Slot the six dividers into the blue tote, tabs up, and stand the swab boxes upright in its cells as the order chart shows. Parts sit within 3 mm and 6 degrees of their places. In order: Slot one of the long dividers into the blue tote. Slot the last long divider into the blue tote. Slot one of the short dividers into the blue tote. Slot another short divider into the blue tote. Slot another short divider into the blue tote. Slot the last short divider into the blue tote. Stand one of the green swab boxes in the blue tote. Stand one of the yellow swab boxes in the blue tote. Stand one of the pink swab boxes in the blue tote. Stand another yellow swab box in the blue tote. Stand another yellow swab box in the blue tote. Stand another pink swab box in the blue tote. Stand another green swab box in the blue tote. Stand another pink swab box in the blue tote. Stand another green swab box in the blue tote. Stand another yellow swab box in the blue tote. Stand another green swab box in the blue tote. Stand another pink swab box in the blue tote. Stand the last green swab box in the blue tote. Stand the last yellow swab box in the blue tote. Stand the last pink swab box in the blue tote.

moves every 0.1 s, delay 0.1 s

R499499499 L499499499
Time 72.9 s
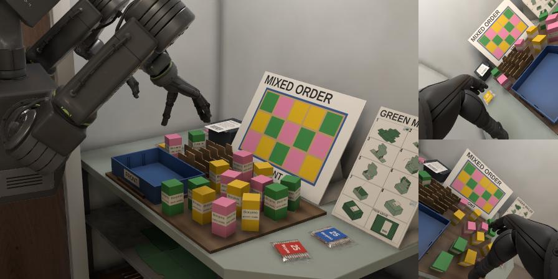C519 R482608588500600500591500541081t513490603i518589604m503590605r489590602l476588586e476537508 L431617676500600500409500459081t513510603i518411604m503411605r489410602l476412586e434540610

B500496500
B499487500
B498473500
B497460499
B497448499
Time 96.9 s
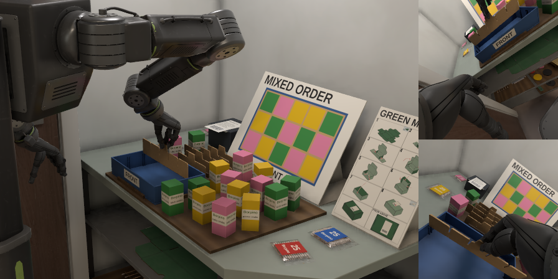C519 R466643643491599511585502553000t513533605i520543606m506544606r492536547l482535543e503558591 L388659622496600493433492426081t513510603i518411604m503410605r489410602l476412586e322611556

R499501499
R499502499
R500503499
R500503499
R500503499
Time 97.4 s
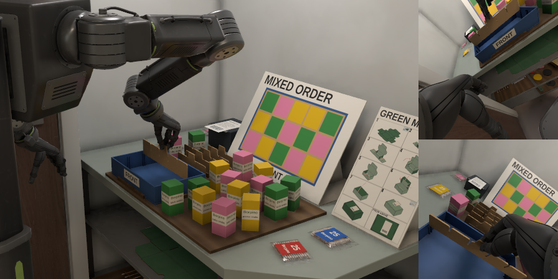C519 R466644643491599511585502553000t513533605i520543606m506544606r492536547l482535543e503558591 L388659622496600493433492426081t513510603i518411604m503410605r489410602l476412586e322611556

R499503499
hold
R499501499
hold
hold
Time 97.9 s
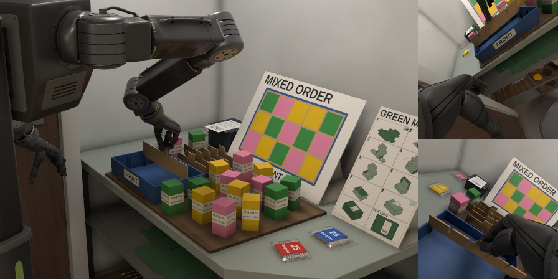C519 R466644643491599511585502553000t513533605i520543606m506544606r492536547l482535543e503559591 L388659622496600493433492426081t513510603i518411604m503410605r489410602l476412586e322611556

Rt503517493i499497498
R500500499
R500502499500500499500
R500504499
R499508499
R499512499
R499515499
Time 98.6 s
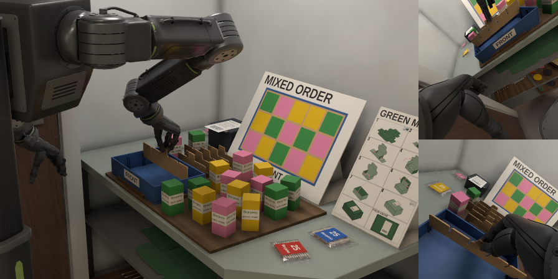C519 R466646642491599511585501553000t513533605i520543606m506544606r492536547l482535543e502561592 L388659622496600493433492426081t513510603i518411604m503410605r489410602l476412586e322611556

R500516499e495511503
R500515499e495510503
R500512499e496506503
R500508499
hold
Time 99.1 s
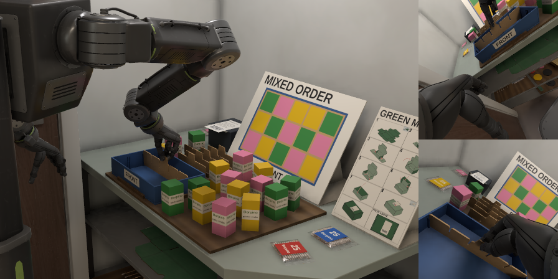C519 R466653643492599511585501553000t513533605i520543606m506544606r492536547l482535543e500564593 L388659622496600493433492426081t513510603i518411604m503410605r489410602l476412586e322612556

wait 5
R500501499
hold
hold
Rt502513495i499498499m499494497
Rt501504499i500499500m500498499
Rt500499500i500501500m500501500
R500501499t500499500i500502501
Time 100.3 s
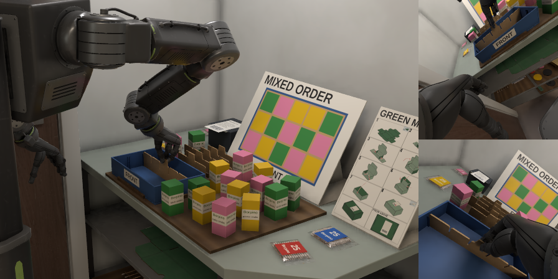C519 R466653642491599511585501553000t513532605i520544606m506544606r492536547l482535543e500565593 L388659622496600493433492426081t513510603i518411604m503410605r489410602l476412586e322612556

Rt500499500i500502501m500502500
R499499500t500499500i500503501m500503500
R499488500501500499500t500495500i499507500m500506500r500499501l500499501
R502477502t500493499i499509499m500507499l500500502
R516473511502499497500t500496500i500509500m499505500r500498505l500499503
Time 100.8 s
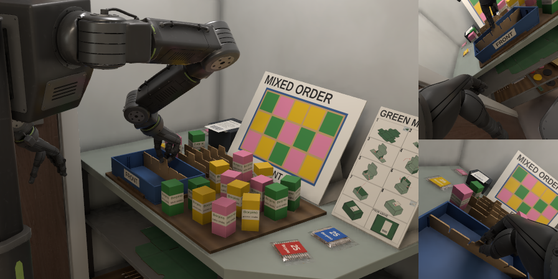C519 R466649643492599512585500553012t513526605i519550607m506552605r492535548l481535544e501563593 L388659622496600493433492426081t513510603i518411604m503410605r489410602l476412586e322612556

R532477522502498496500t500498499r500499503l501498505e509481493
R547486532503498495500i501501499m499501500r500499506e509485492
R554493537503498495500l500500502e508491492
R556499538504498495500r500500504l500500501e509504489
R553502536504498495500t499500500l500500501e507514490
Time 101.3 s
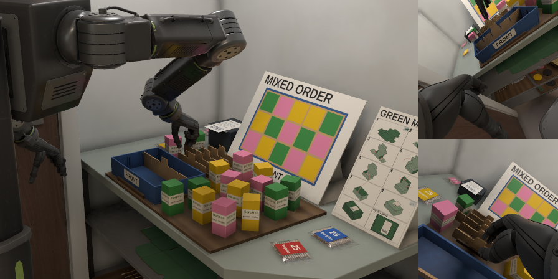C519 R484645655498599515583494555015t513525604i520553605m505553605r492534555l482534548e504558589 L388659622496600493433492426081t513510603i518411604m503410605r489410602l476412586e322611556

R540510526503498496500e505524490
R526517516
R512516506l500500501
hold
hold
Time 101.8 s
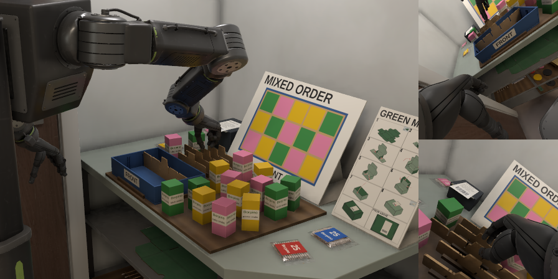C519 R495650663500599517582490556015t512525604i520553605m505553605r492534556l482533550e505566587 L388659622496600493433492426081t513510603i518411604m503410605r489410602l476412586e322612556

hold
hold
hold
hold
hold
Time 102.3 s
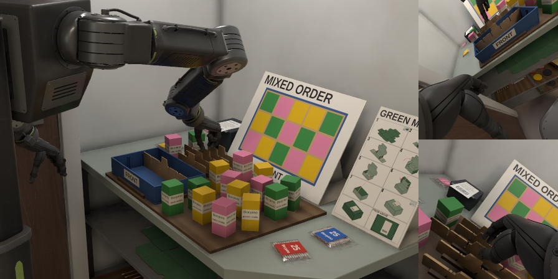C519 R495650663501598518582489556015t512525604i520553605m505553605r492534556l482533550e505566587 L388659622496600493433492426081t513510603i518411604m503410605r489410602l476412586e322612556

hold
R499504500
R499508501
R499511501
R499511501
R500508500499500502500
